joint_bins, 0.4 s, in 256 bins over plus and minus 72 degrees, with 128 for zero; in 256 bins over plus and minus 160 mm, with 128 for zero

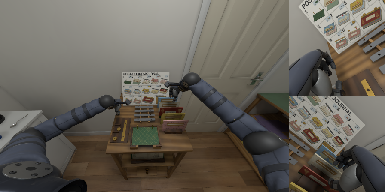R joints 72 14 -62 78 47 -76 31, 656 6 218, 2 1 -100, 91 41 2, 34, tips 15 22 124, 21 71 126, 4 71 125, -12 71 122, -28 73 109. L joints 27 60 -34 117 31 -79 61, 522 345 115, 5 1 -100, -94 -34 -5, 18, tips 17 -23 107, 17 -68 107, 6 -44 74, -10 -40 66, -22 -39 59. Torso joints 759. Base. Camera 131 28 631, 74 25 -63, 32 -95 0

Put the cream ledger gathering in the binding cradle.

129 122 128 113 129 137 118 66 128 133 127 128 126 127 128 126 128 128 127 128 128 128 128 128 128 128 128 128 128 128 41 129 127 129 127 124 130 128 128 129 128 128 128 128 128 129 128 128 128 128
